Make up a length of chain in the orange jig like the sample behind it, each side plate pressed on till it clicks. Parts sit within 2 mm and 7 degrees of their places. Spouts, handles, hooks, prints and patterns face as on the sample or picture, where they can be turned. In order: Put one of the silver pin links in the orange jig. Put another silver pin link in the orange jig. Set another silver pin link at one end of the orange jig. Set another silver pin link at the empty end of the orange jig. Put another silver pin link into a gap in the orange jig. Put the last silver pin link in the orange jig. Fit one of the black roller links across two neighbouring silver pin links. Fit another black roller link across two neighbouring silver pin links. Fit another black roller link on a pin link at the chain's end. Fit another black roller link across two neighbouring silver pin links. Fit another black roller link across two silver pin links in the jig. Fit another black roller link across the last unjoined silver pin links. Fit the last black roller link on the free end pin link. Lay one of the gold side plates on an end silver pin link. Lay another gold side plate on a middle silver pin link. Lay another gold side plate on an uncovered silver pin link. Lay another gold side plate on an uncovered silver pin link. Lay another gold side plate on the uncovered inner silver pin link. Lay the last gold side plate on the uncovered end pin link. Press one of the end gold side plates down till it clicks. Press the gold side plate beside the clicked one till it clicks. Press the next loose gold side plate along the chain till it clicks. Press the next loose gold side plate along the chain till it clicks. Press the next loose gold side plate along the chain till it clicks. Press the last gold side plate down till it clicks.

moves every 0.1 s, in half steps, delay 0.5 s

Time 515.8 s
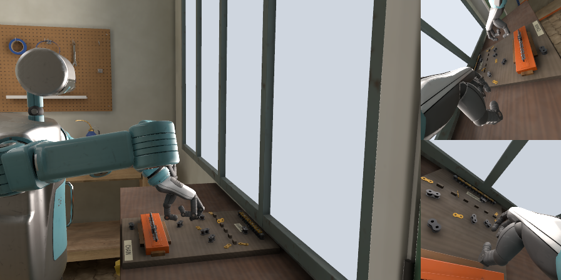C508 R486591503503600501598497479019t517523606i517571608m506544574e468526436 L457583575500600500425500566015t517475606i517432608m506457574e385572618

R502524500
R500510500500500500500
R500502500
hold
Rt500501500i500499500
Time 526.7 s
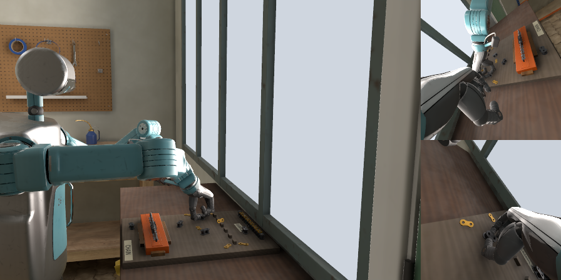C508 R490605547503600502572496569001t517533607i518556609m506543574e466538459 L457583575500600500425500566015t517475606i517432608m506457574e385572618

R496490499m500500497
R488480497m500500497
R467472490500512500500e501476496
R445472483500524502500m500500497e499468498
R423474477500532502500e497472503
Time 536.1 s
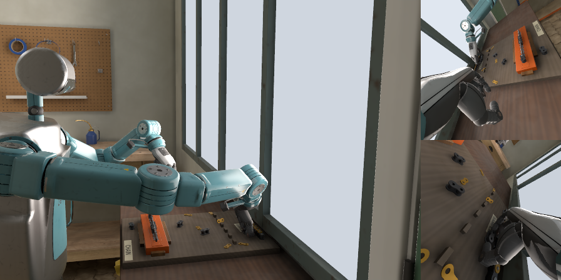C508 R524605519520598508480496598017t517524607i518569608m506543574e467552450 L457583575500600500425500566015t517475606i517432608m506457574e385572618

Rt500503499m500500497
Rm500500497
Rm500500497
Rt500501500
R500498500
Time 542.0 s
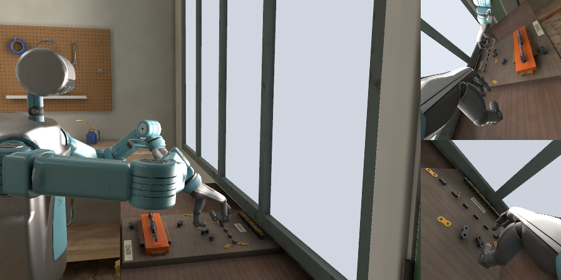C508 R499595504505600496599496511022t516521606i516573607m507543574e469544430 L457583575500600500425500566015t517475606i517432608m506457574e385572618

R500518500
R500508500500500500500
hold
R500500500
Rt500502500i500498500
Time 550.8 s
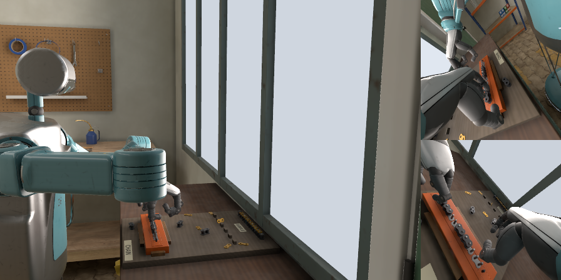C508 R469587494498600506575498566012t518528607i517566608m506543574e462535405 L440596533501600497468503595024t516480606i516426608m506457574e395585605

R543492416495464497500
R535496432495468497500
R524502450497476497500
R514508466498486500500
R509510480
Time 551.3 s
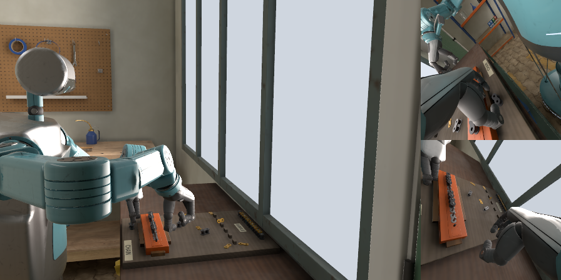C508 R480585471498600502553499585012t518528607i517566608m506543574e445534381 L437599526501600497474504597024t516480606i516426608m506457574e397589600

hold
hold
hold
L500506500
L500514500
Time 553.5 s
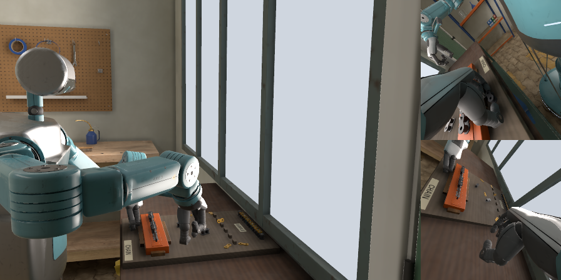C508 R486586459500600500537500593012t518528606i517566608m506543574e439536376 L437605526501600497474503597019t517478606i517431608m506457574e393590601

Lt501498500i501504499
Lm500500497
Lm500500497
hold
Lm500500497
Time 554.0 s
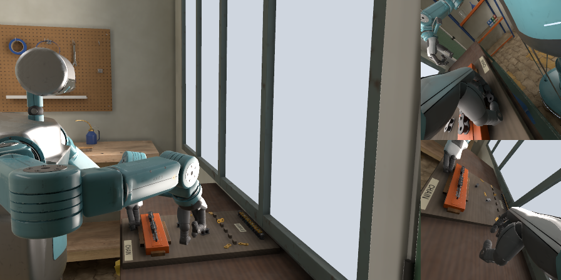C508 R486586459500600500537500593012t518528606i517566608m506543574e439536376 L437605526501600497474503597015t517476606i517434608m506457574e393590601

hold
L500496498
L500486498
L500468500
L502448500
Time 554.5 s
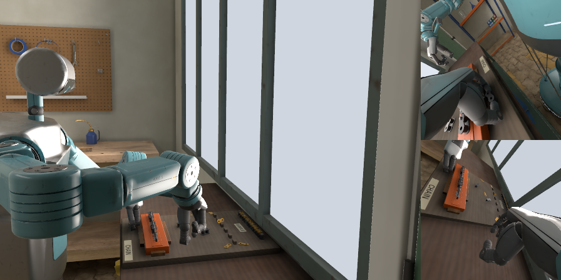C508 R486586459500600500537500593012t518528606i517566608m506543574e439536376 L437605526501600497474503597014t517475607i518435608m506456568e393590601

L515442506500498500500
L534448514500494500500
L556464526500490500500
L577484537500486500500
L591498542500484500500
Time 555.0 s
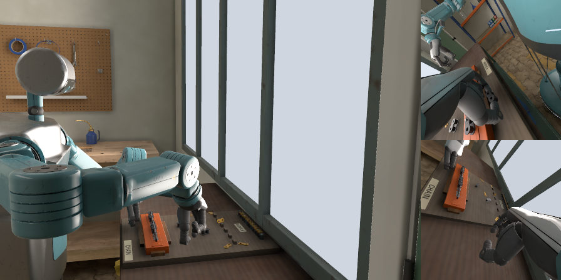C508 R486586459500600500537500593012t518528606i517566608m506543574e439536376 L438597526501600496474504597014t518475607i518435608m506456567e397588601

L593500543500484500500t499499499
L589502542500484500500
L581504538500484498500
L565508530500486498500
L544516521500492498500
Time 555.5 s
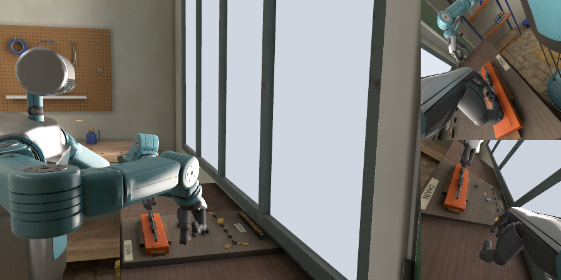C508 R486586459500600500537500593012t518528606i517566608m506543574e439536376 L456591534500600496463504593014t518475607i518435608m506456567e405582601

L526524512500496498500
L515530506
L507532504
L502534500
L500534500
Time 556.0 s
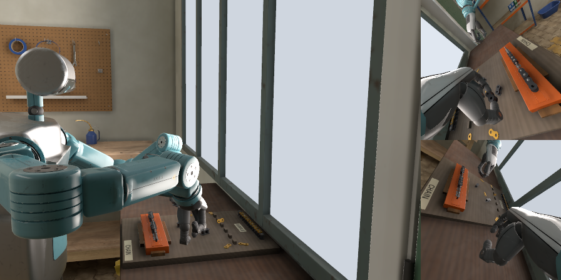C508 R486586458500600500537500593012t518528606i517566608m506543574e439536376 L473593543501600496454504589014t517475607i518435608m506456567e410579599

L500532500
L500526500
L500518500
L500508500
hold
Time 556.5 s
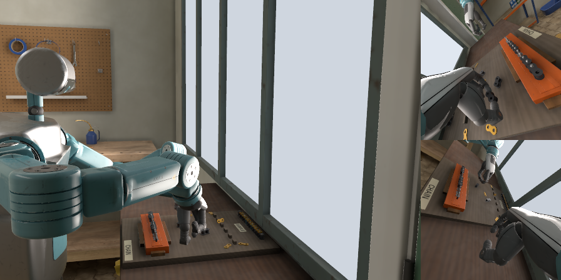C508 R486586459500600500537500593012t518528606i517566608m506543574e439536376 L475602543502600496453504588014t517475607i518435608m506456567e408582598

hold
hold
Li500502499
Lt500500501i500501500
Lt500501500i500499500
Lt500502500i500498500
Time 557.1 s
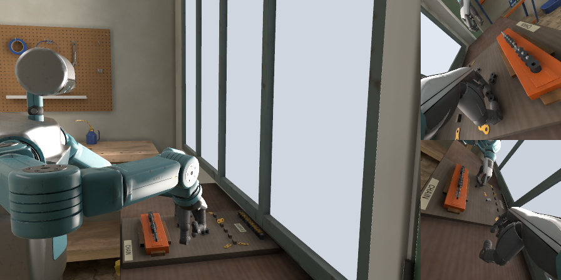C508 R486586458500600500537500593012t518528606i517566608m506543574e439536376 L475605543502600497453504588014t517475606i518434608m506456567e407583598

Lt500503500i500498500
Lt500504500i500497500
Lt499506501i499493500m500500503
Lt499506500i499493499m500500505
Lt499505500i499494499m500500505
L500502502i499499500m500500504
Lt500503500i500501500
Li500502500
L500496502
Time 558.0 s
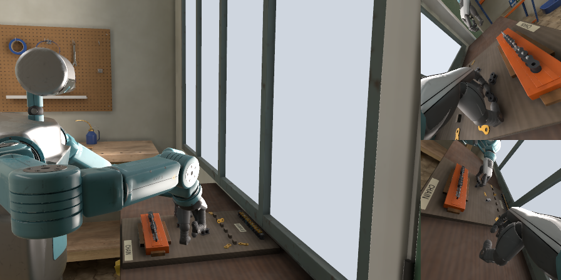C508 R486586458500600500537500593012t518528607i517566608m506543574e439536376 L475605543502600496453504588023t517480606i517427608m506457570e407583598

L500484502
L500478500500488500500t501500500
L500482500500466500500t501497500
L498488500500450500500e484516500
L498492500500444500500t500497500
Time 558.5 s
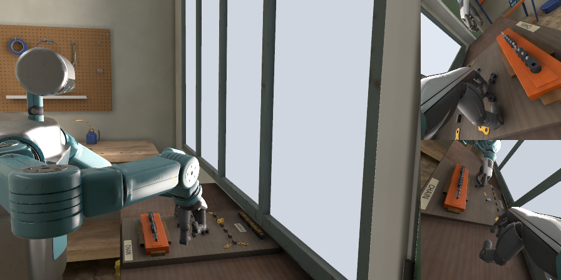C508 R486586458500600500537500593012t518528606i517566608m506543574e439536376 L474605543501600497453504588026t516483606i516426607m506457574e407583598

L500494500500442500500
L500494500500442500500
L498496500500442500500
L498496500500442500500
L498496500500442500500
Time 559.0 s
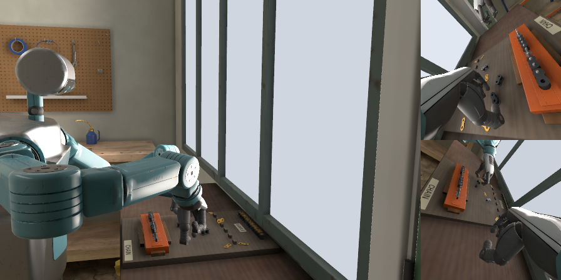C508 R486586459500600500537500593012t518528606i517566608m506543574e439536376 L474601543502600497428503569024t517480607i516427607m506457574e404585598

L498496500500442500500
L498496500500444500500
L500496500500444500500
L500494500502442500500
L500496500502442500500
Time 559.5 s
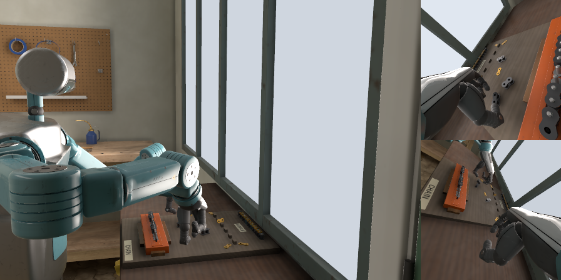C508 R486586458500600500537500593012t518528606i517566608m506543574e439536376 L474599543503600499402503517023t517479606i516427607m506457574e404589594

L499496496500448500500e540464495
L499498496500454500500e560400551
L501500504500456500500e567364565
R500502500 L500506508500462502500e548392538
L499508504500474502500e526438512
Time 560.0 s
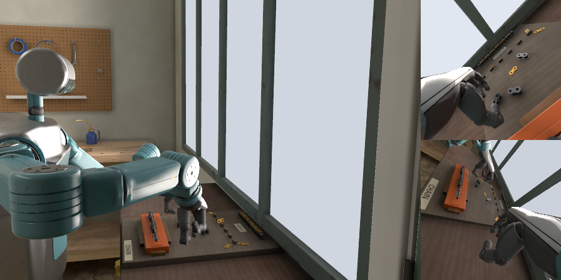C508 R486586458500600500537500593012t518528606i517566608m506543574e439536376 L474598543503600500406503465023t517479606i516427607m506457574e410592583

L498506501500486502500e512474503
hold
R500500500 L500502500
hold
hold
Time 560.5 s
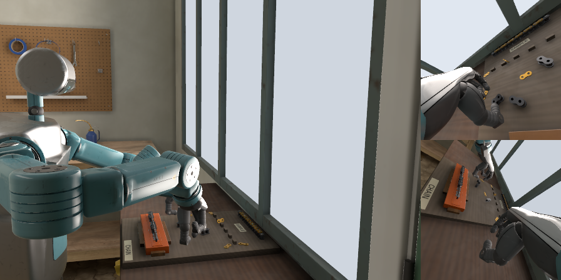C508 R486586458500600500537500593012t518528606i517566608m506543574e439536376 L474599544503600502421504438023t517479606i516427607m506457574e423568592

hold
L500506500t500497500i501504500e499496504
L502512500i501505500e499494506
L501518502i500505500e499494506
L501524502t500497500i500505500e498496508
L500522502i500505500
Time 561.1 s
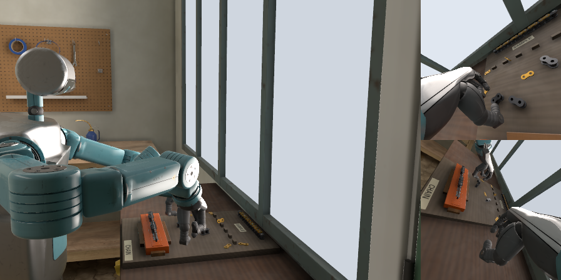C508 R486586458500600500537500593012t518528606i517566608m506543574e439536376 L473599544502600502423503437023t517479606i516427607m506457574e424567592

L500516500t501497500i501505500
Lt501497500i501505500
Lt501497500i501505500
Lt500496500i500505500
Lt500496500i500505500
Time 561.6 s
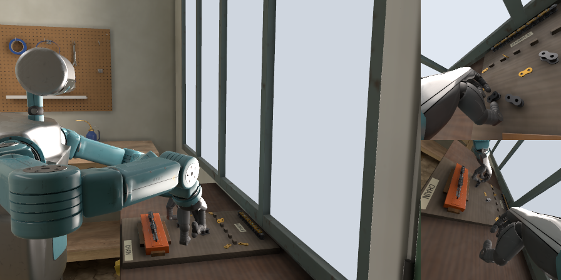C508 R486586458500600500537500593012t518528606i517566608m506543574e439536376 L474605544502600502423503437014t517475607i517435608m506457574e423566594

Lt500496500i500505500
Lt500496500i500505500
Lt500496500i500505500
Lt500500499i500501499
Lt501498498i501503498m500500499
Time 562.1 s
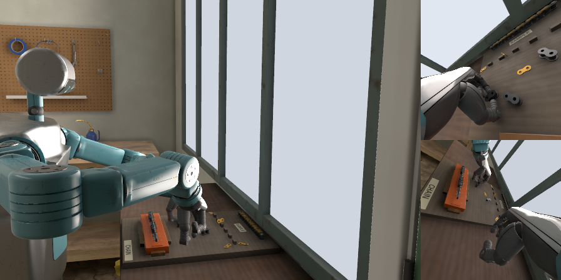C508 R486586458500600500537500593012t518528606i517566608m506543574e439536376 L474605544502600502423503437006t517470607i518442608m506457574e423566593

Lt501496497i501504497m500500497
hold
Lt500498499m500500497
L500500500t499499499i500503498m500500497
L499490498m500500497e504490501
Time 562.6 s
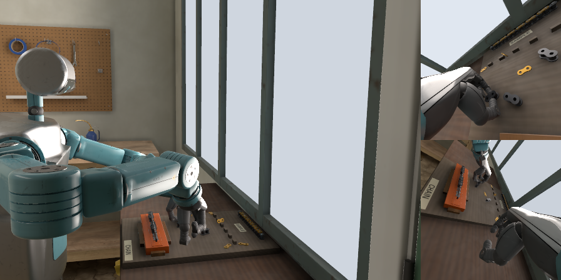C508 R486586458500600500537500593012t518528606i517566608m506543574e439536376 L474605544502600502423503437002t518467606i519445608m506457573e423566593

L492478492500502498500e508478502
L477470474500514498500e514462503
L463466456500526500500e517448504
L449466440500536500500e521436497
L438466432500540500500e525428490
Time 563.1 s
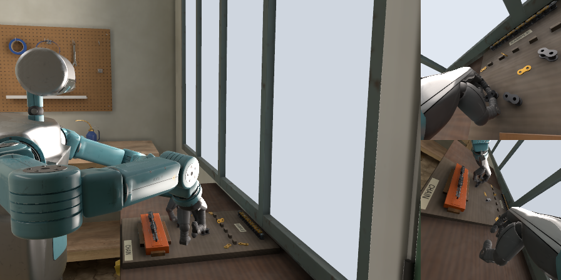C508 R486586458500600500537500593012t518528606i517566608m506543574e439536376 L473604544502600502423503437001t518467606i519444608m506457568e423565593

L438470432498540500500i501504498e525428483
L447478440500538500500t500498499i501505498m500499499e521434480
L461490456500526502500m500499498e516450477
L474500471500514502500t500497498m500499498e512476486
L489506487i501505497m500500497
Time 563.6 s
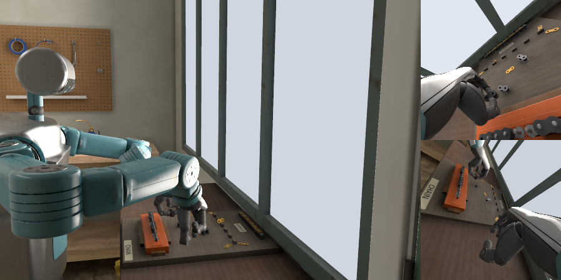C508 R486586458500600500537500593012t518528606i517566608m506543574e439536376 L463596532504600502410505458001t518467606i519444608m506457568e429551593

L497506495m500500497
hold
hold
hold
L500502502498502500500
